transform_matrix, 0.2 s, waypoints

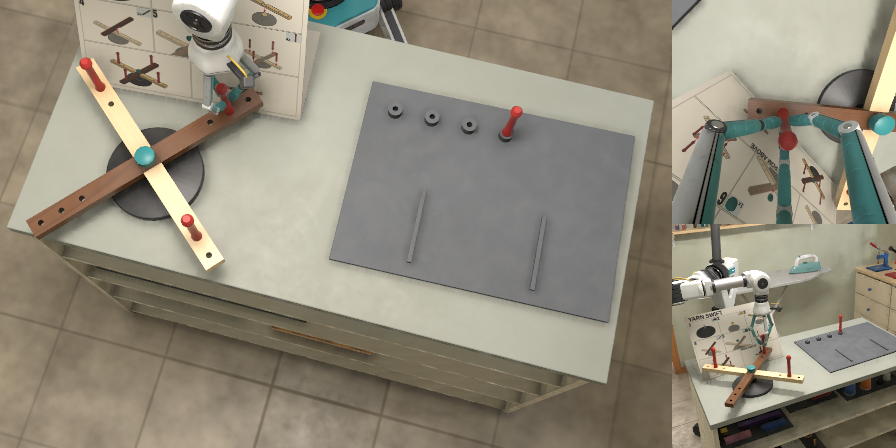R 482 -423 130, 0 -5 -100, -32 -95 5, 11, tips 0 -10 198, 12 7 199, -10 7 199. Base. Camera 1131 -543 1422, -26 13 -96, 47 88 -1
matrix: 0.949 -0.316 0.000 0.482 -0.316 -0.948 -0.047 -0.423 0.015 0.045 -0.999 0.130; gripper: 0.011; thumb: 0.000 -0.010 0.198; index: 0.012 0.007 0.199; middle: -0.010 0.007 0.199
base: 0.000 0.000 0.000

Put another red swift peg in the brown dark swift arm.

matrix: 0.949 -0.316 0.000 0.482 -0.316 -0.948 -0.048 -0.423 0.015 0.045 -0.999 0.130; gripper: 0.013; thumb: 0.000 -0.013 0.197; index: 0.013 0.007 0.198
